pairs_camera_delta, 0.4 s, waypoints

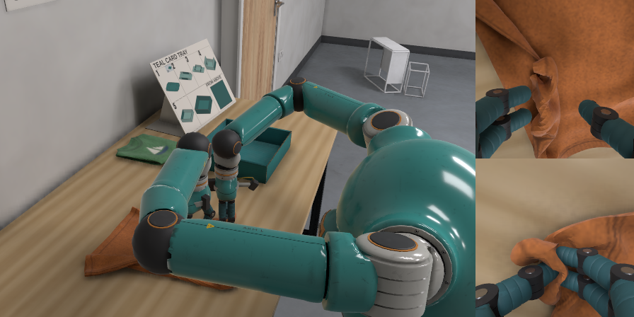R -32 168 1203, -2 87 49, 9 49 -87, 0, tips 0 -5 141, 12 8 144, -12 8 145. L -102 185 1039, -5 88 48, 63 -35 70, 42, tips 0 31 146, 12 -29 147, -12 -29 147. Base. Camera 1548, 3 -87 -48

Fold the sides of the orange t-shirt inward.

R: position x=+0 y=+2 z=+1 rotation rx=+0.0 ry=+0.1 rz=+0.0 thumb thumb_x=+0 thumb_y=+20 thumb_z=-12 index index_x=+0 index_y=-18 index_z=-9 middle middle_x=+0 middle_y=-19 middle_z=-10 | L: position x=-64 y=-2 z=-21 rotation rx=+0.6 ry=-2.3 rz=+0.5 grip=+1 thumb thumb_x=+0 thumb_y=+1 thumb_z=+0 index index_x=+0 index_y=-1 index_z=+0 middle middle_x=+0 middle_y=-1 middle_z=+0 | base forward=+0 left=+0 turn_left=+0.0
